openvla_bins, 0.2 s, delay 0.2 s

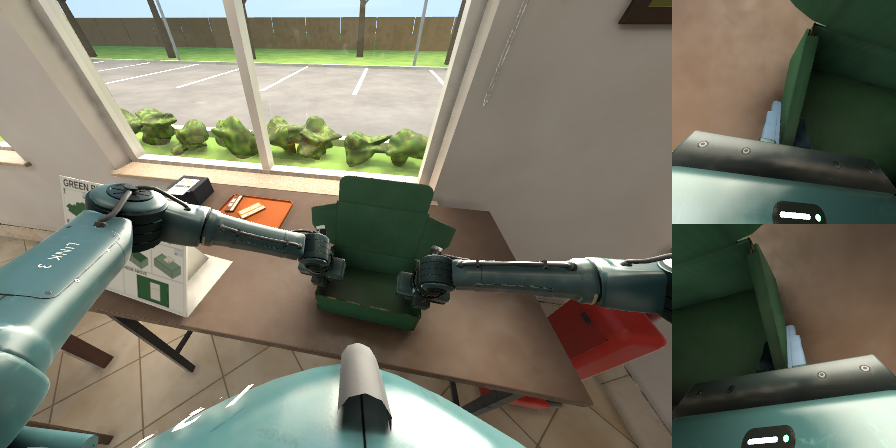R 207 197 608, 7 49 87, 97 16 -17, 9. L -25 153 650, 10 47 88, 97 15 -19, 11. Base. Head 5 42. Camera 569, 0 -75 -67

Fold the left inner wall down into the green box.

128 128 128 128 128 128 0 128 129 128 128 128 129 21 128 128 128 128 128
